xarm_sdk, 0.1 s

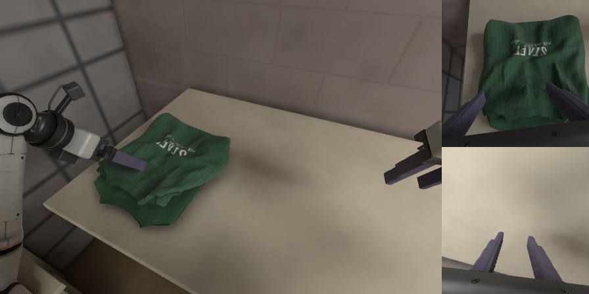R 424 -367 1002, 37 -7 -93, 18 98 0, 50. L 551 262 937, 49 -24 -84, -43 -90 1, 128. Base. Head 0 42. Camera 154 0 1331, 74 0 -67, 0 -100 0
right.set_servo_cartesian([423.5, -367.1, 1001.8, 180.0, 21.8, 169.6])
right.set_gripper_position(333)
left.set_servo_cartesian([551.4, 262.0, 937.0, 179.3, -33.0, -25.3])
left.set_gripper_position(850)
base.move(0.0, 0.0, 0.0)
head.move(0.0, 42.0)

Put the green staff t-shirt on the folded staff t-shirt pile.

right.set_servo_cartesian([423.4, -367.0, 1001.9, 180.0, 21.8, 169.6])
left.set_servo_cartesian([538.7, 277.8, 940.2, 179.5, -31.1, -25.5])
base.move(-0.1, 0.0, 0.0)
